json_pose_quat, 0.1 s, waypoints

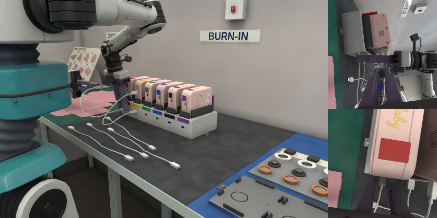R 507 25 46, 16 -6 -99, -28 -96 1, 26. L 489 160 124, 2 -100 -1, 0 -1 100, 12. Base. Camera -336 -681 349, 83 49 -28, 51 -86 0
{"right": {"position": [0.507, 0.025, 0.046], "rotation": [0.016, 0.986, -0.140, 0.085], "gripper": 0.026}, "left": {"position": [0.489, 0.160, 0.124], "rotation": [0.705, 0.709, 0.009, 0.008], "gripper": 0.012}, "base": [0.000, 0.000, 0.000]}

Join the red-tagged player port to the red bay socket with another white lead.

{"right": {"position": [0.503, 0.026, 0.077], "rotation": [0.012, 0.986, -0.142, 0.084], "gripper": 0.050}, "left": {"position": [0.489, 0.158, 0.124], "gripper": 0.000}}
